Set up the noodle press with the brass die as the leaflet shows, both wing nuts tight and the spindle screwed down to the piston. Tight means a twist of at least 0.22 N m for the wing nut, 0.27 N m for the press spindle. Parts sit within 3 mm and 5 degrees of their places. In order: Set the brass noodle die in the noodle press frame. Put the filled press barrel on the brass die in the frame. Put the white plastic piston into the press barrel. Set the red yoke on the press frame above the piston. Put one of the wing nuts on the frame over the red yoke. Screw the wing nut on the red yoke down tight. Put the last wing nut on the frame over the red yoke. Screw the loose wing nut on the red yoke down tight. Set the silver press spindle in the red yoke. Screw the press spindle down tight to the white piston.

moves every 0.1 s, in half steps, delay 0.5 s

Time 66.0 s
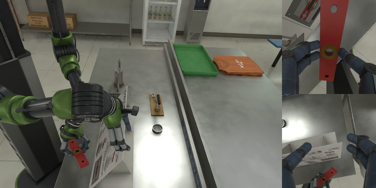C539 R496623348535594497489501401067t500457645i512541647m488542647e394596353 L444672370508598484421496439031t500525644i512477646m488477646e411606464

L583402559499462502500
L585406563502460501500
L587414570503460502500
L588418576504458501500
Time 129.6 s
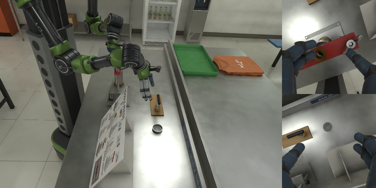C539 R520636429534594492476500403094t500444646i512555647m488555647e422611448 L476640496524597494455505411056t500541646i512468647m488468647e424617581

hold
hold
hold
hold
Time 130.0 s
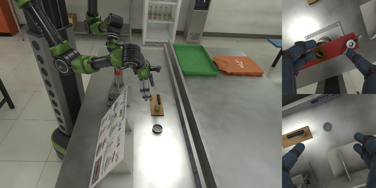C539 R520636429534594492476500403094t500444646i512555647m488555647e422611448 L476640496524597494455505411056t500541646i512468647m488468647e424617581

hold
hold
hold
hold
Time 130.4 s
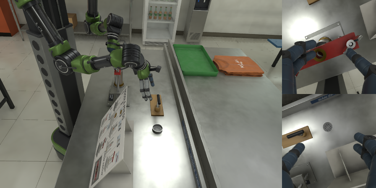C539 R520636429534594492476500403094t500444646i512555647m488555647e422611448 L476640496524597494455505411056t500541646i512468647m488468647e424617581

hold
hold
hold
hold
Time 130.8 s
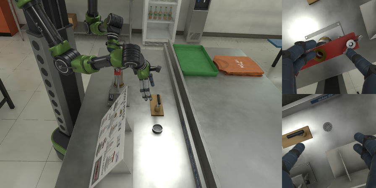C539 R520636429534594492476500403094t500444646i512555647m488555647e422611448 L476640496524597494455505411056t500541646i512468647m488468647e424617581

hold
hold
hold
hold
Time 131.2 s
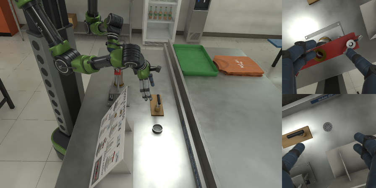C539 R520636429534594492476500403094t500444646i512555647m488555647e422611448 L476640496524597494455505411056t500541646i512468647m488468647e424617581

R511510516497498500500 L507502508
R520524530497492500500 L491502498
R531544552497486500500 L485500491
R539558571497480500500 L484494488
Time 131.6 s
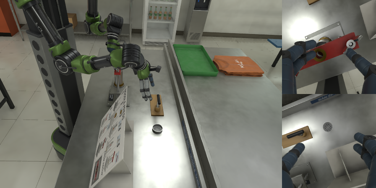C539 R520636429534594492476500403094t500444646i512555647m488555647e422611448 L476640496524597494455505411056t500541646i512468647m488468647e424617581

R542570586497476500500 L490486490t500474491
R542576593496474502500 L494478495t500480492
R542580596496472502500 L500470500t500486494
R545580595496472502500 L506470502499498502500t500493497
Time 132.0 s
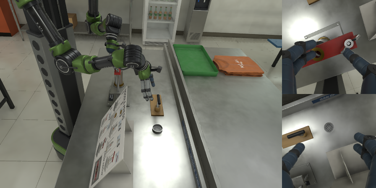C539 R523640433534594493480499402094t500444646i512555647m488555647e423611449 L474640494526596494457506410045t500530645i512468647m488468647e426617582

R543578594496474502500 L512472501500502510500t500508503
R538572588496476502500 L521476499501504516500t500521507
R528558572497480500500 L544480501499506517500t500522507
R518540552497486500500 L568486507496504515500
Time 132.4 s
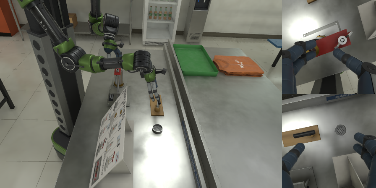C539 R531653448534594496495497400094t500444646i512555647m488555647e427610453 L472637493527596495458507409026t500511639i512468647m488468647e429618581

R507520530500492500500 L595498518494502511500t500507501
R501508516500496500500 L612508528492500507500t500503500
L621518543491496498500
L621524553492492494500
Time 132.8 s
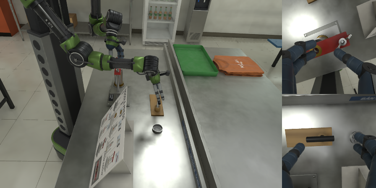C539 R538666463533594498510495401094t500444646i512555647m488555647e435605457 L476633493519598494456504410041t500526644i512468647m488468647e430620574

L612532564493490490500
L604534575494488488500
L596536585497486488500
L592536591500484487500
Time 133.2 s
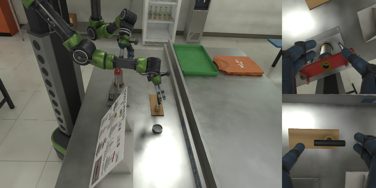C539 R539669467533594499513494401094t500444646i512555647m488555647e437604459 L494634497514598490456497410048t500533645i512468647m488468647e433621564

L590536592501484488500
R498498499 L593536589505482491500
L594534581505484494500
L592532571505484494500
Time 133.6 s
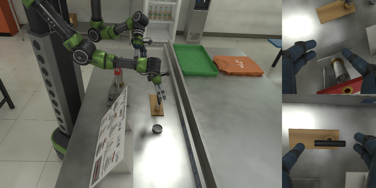C539 R539669467533594499513494401094t500444646i512555647m488555647e437604459 L513640509520597487462495408048t500533645i512468647m488468647e435621561

L574524557504488495500
L553518543504492495500
L528508526
L510504510
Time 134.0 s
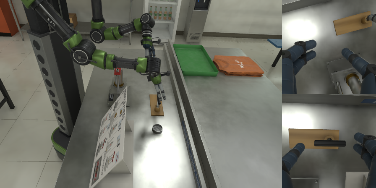C539 R539669467533594499513494401094t500444646i512555647m488555647e437604459 L529646524526596490470498405048t500533645i512468647m488468647e439621559

hold
hold
hold
hold
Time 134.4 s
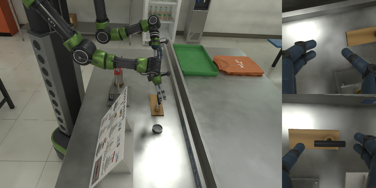C539 R539669467533594499513494401094t500444646i512555647m488555647e437604459 L540650533528596492475499403048t500533645i512468647m488468647e446621558

R498512499 L497498500
R497526500
R497540500
R497546500
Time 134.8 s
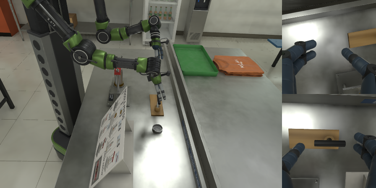C539 R539669467533594499513494401094t500444646i512555647m488555647e437604459 L541650533529596493476500403048t500533645i512468647m488468647e446621558

R497544500
R497540500
R497524500
hold
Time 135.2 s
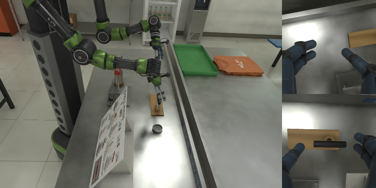C539 R539672467533594499513494401094t500444646i512555647m488555647e438604459 L541650533529596493476500403048t500533645i512468647m488468647e446621558

hold
hold
Rt500504500i500497500m500497500
Rt500512500i500489500m500489500
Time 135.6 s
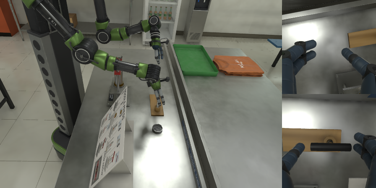C539 R539679467533594499513494401094t500444646i512555647m488555647e440602458 L541650533529596493476500403048t500533645i512468647m488468647e446621558

hold
Rt500511500i500489500m500489500
Rt500501500i500489500m500494500
Rt500504500i500498500m500496500
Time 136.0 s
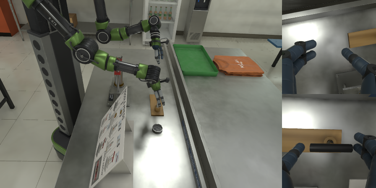C539 R539680467533594499513494401093t500444646i512554647m488555647e440602458 L541650533529596493476500403048t500533645i512468647m488468647e446621558

R497498498t500511499i500497499m500491499
Rt500517498i500495499m500488499
R497496498i500494499m500487499
R497482500t500517498i500491499m500480498
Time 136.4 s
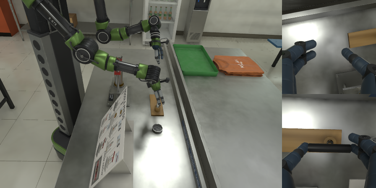C539 R539680467533594499513494401073t500454646i512541647m488547647e440602458 L541650533529596493476500403048t500533645i512468647m488468647e446621558

R497466500m500478498
R497450500m500477498
R494442501
R486438505503500500500
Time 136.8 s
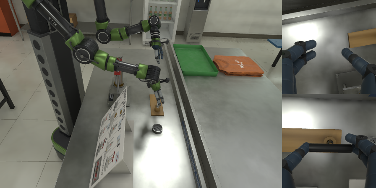C539 R539680467533594499513494401067t500458645i512536646m488549647e440602458 L541650533529596493476500403048t500533645i512468647m488468647e446621558

R475436513
R454428527504502501500
R431420540504504501500
R415412548507504501500
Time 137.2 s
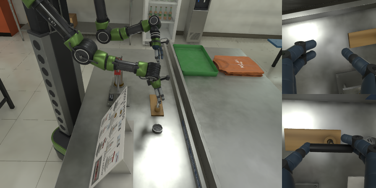C539 R539673467533594499513494401064t500458645i512530645m488549646e438604459 L541650533529596493476500403048t500533645i512468647m488468647e446621558

R407408552507504501500
R406408553506504502500
R406408553504506501500
R406410553503506502500
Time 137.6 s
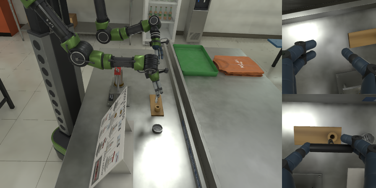C539 R533661471533594501512497401064t500458645i512530645m488549646e430609460 L541650533529596493476500403048t500533645i512468647m488468647e446621558

R404408552503506502500
R404408552503506502500
R402408551502508501500
R402412551500510500500
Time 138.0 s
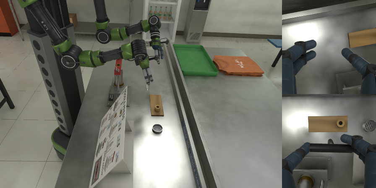C539 R517646480533594503509500400064t500458645i512530645m488549646e417615463 L541650533529596493476500403048t500533645i512468647m488468647e446621558

R398418553498510499500
R395434551494512501500
R398452547492512501500
R412476538492510501500
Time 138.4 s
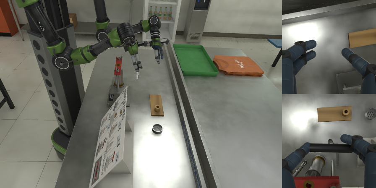C539 R501630489532595503505501400064t500458645i512530645m488549646e408618465 L541650533529596493476500403048t500533645i512468647m488468647e446621558

R432494526492506501500
R459502514
R481502505
hold
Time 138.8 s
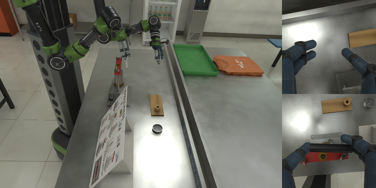C539 R484618497533594498498498400064t500458645i512530645m488549646e400620468 L541650533529596493476500403048t500533645i512468647m488468647e446621558

hold
hold
hold
R496500502
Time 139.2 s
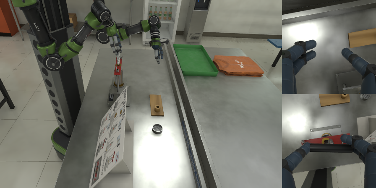C539 R476618500533594493496494400064t500458645i512530645m488549646e394621468 L541650533529596493476500403048t500533645i512468647m488468647e446621558

R498502506
R498504509502500501500
R499504512
R499504512502500501500
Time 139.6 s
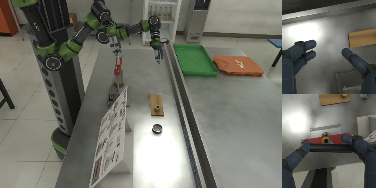C539 R476618500532594493496494400064t500458645i512530645m488549646e394621468 L541650533529596493476500403048t500533645i512468647m488468647e446621558

R499504512502500501500
R498506509
R498508506
R498510503
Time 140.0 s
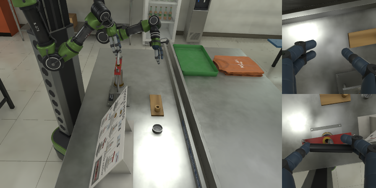C539 R476619502532595494496495400064t500458645i512530645m488549646e394621468 L541650533529596493476500403048t500533645i512468647m488468647e446621558

R497510500
R497510500
R497510498
R496508499
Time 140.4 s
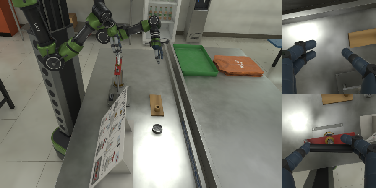C539 R476620503531595494496495400064t500458645i512530645m488549646e394621468 L541650533529596493476500403048t500533645i512468647m488468647e446621558

R498498499m500478499
hold
hold
Rm500476498
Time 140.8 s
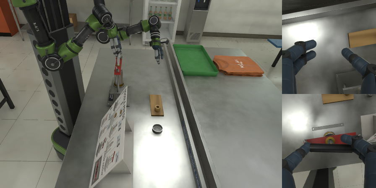C539 R476622504531595495496496400063t500459645i512530645m488550646e393621467 L541650533529596493476500403048t500533645i512468647m488468647e446621558

hold
hold
R500498500500516500500
R500498500500534500500
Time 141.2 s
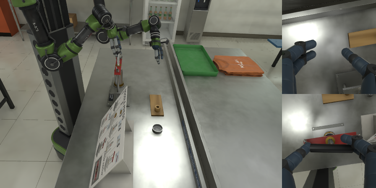C539 R476622504531595495496496400063t500459645i512530645m488550646e393621467 L541650533529596493476500403048t500533645i512468647m488468647e447621558

R501498498500546500500
R501498498500550500500
R501498498498550499500
R501498498498550499500
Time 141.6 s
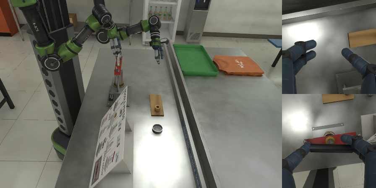C539 R476622503531595494494496400063t500459645i512530645m488550646e393621467 L541650533529596493476500403048t500533645i512468647m488468647e447621558

R501498498498550499500
R501498498500548500500m500478498
R498494499500534500500
R498490499
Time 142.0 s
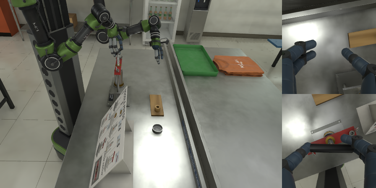C539 R476622503528595486467496406063t500459645i512530645m488550646e392621468 L541650533529596493476500403048t500533645i512468647m488468647e447621558

hold
Rm500476498
hold
hold
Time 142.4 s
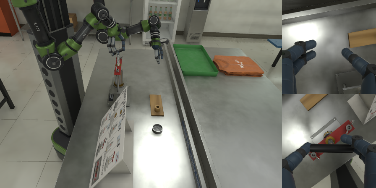C539 R476622503523595479443495418063t500459645i512530645m488550646e393621469 L541650533529596493476500403048t500533645i512468647m488468647e447621558

R497496500t500510499m500482499
R499498502t500504500m500494500
Rt500499500i500501500m500501500
R497498500t500498500i500502500m500502500
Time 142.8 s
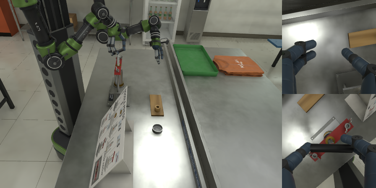C539 R476622503522595478441495420063t500459645i512530645m488550647e393621469 L541650533529596493476500403048t500533645i512468647m488468647e446621558

R494500498500500503500t500496500i500504500m500502500
R488500499501502506500t500496500i500505500m500503500
R486500499502502507500t500488500i500521501m500511500
R487498497502502507500i500521501m500508500
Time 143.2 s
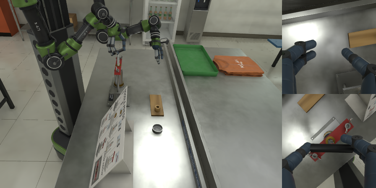C539 R476622503522595478441496420065t500459645i512530645m488552647e393621469 L541650533529596493476500403048t500533645i512468647m488468647e446621558

R499498482501502506500m500503500
R512498461t500497500m500497500
R515500438m500494500
R505500425m500494500
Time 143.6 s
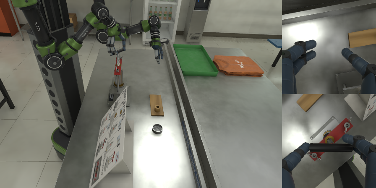C539 R475622503520596478440494420077t500453645i512537646m488556647e393621469 L541650533529596493476500403048t500533645i512468647m488468647e446621558

R480500421m500496500
R454498429
R428498449500498500500
R417498474
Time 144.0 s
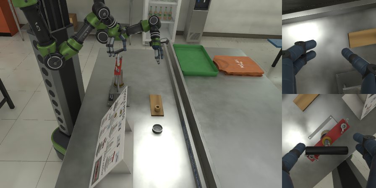C539 R477622497517596479440493420093t500445645i512553647m488558647e394621469 L541650533529596493476500403048t500533645i512468647m488468647e446621558

R418500508500494500500
R432502539500492500500
R463502565499488502500
R496502578499488502500
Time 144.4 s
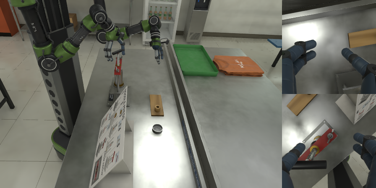C539 R471622485517596479440494420092t500445645i512553646m488554647e386621465 L541650533529596493476500403048t500533645i512468647m488468647e446621558

R536502571500486500500
R565502550500486500500t500497500
R581500512500486500500t500496500
R581500474500488500500t500495500
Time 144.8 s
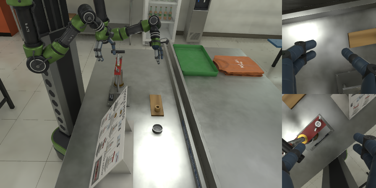C539 R460622489519596480443494418090t500446645i512553646m488554647e377621462 L541650533529596493476500403048t500533645i512468647m488468647e446621558

R558500438501490498500
R527500420501490498500
R485500418501488498500
R451500432500488500500t500502500
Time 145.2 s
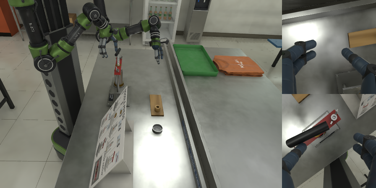C539 R468623498520596481450493414090t500447646i512553646m488554647e387621466 L541650533529596493476500403048t500533645i512468647m488468647e447621558

R428500465500488500500
R420500502500488500500t500505500
R434500540500488500500t500505500
R459502567500488500500t500504500
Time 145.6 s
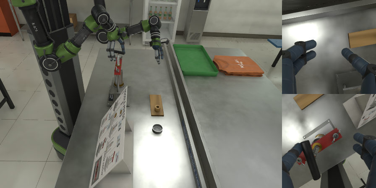C539 R476623487521596483456493410096t500441645i512553646m488554647e390621466 L541650533529596493476500403048t500533645i512468647m488468647e446621558

R499502577499486502500
R535502572499486502500
R567500547500486500500t500497500
R583500516501488498500t500495500
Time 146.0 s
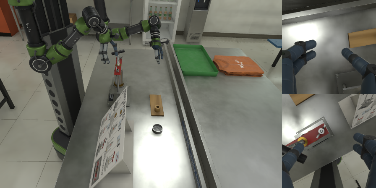C539 R464623485522596485462494408091t500446645i512553646m488554647e378621463 L541650533529596493476500403048t500533645i512468647m488468647e446621558

R579500473501488498500t500494500
R561500441501488498500
R526500421500488500500t500498500
R488500417500488500500
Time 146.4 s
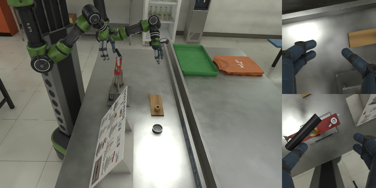C539 R467624496523596485470493405087t500449646i512553646m488554647e385621465 L541650533529596493476500403048t500533645i512468647m488468647e447621558

R452500438500490500500t500502500
R428500465500490500500t500504500
R422500506500488500500t500505500
R432502539500486500500t500505500
